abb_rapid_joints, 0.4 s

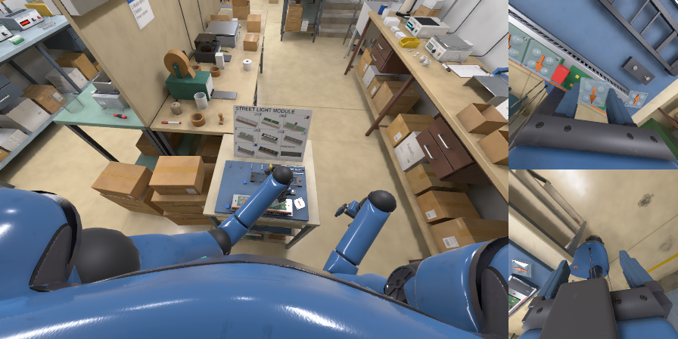R joints 33 -5 117 0 -113 0, 345 -387 99, 0 0 -100, -54 -84 0, 94. L joints -40 14 93 0 -107 -115, 417 -67 91, 0 0 -100, 42 -91 0, 49. Torso joints 833. Base. Camera 99 6 845, 53 5 -84, 9 -100 0
T_ROB_R: MoveAbsJ [32.8,-4.5,117.4,0.0,-112.9,-0.3], vmax, fine, tool0;
T_ROB_R: g_MoveTo 94.0;
T_ROB_L: MoveAbsJ [-40.1,14.2,93.3,-0.2,-107.4,-115.2], vmax, fine, tool0;
T_ROB_L: g_MoveTo 48.8;
Set_torso [833.0];
Set_base [0.0,0.0,0.0];

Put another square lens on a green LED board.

T_ROB_L: MoveAbsJ [-43.0,15.6,91.3,0.1,-107.2,-135.8], vmax, fine, tool0;
T_ROB_L: g_MoveTo 38.0;
